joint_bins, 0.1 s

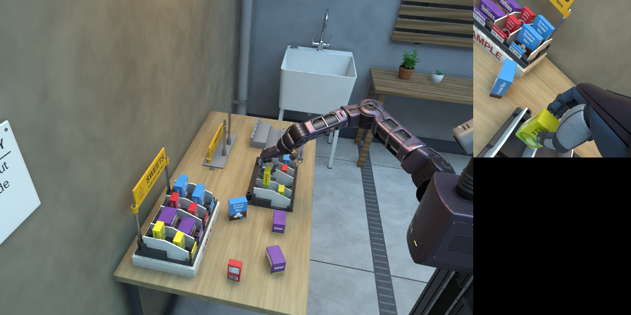R joints 112 56 -123 93 75 -46 45, 581 -285 153, 0 0 -100, 100 0 0, 19, tips 13 21 105, 20 53 105, 5 52 106, -9 35 48, -18 35 43. Torso joints 675. Base. Camera 497 768 965, 16 -80 -58, -97 -22 4

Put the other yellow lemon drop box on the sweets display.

124 128 129 126 129 135 122 11 128 128 128 128 128 128 128 128 128 128 128 128 128 128 128 128 128 128 128
